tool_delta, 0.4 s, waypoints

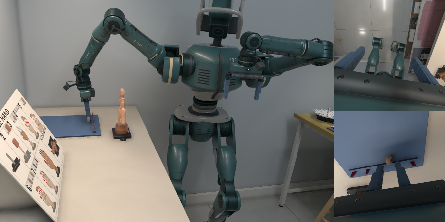R -352 521 1333, 11 99 3, -30 0 95, 29. L 310 306 1061, 0 100 0, -100 0 -6, 110. Base. Camera 586, 3 34 94, 100 -7 0

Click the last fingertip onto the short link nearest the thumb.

R504500537500499500500 L500500500 B500500500
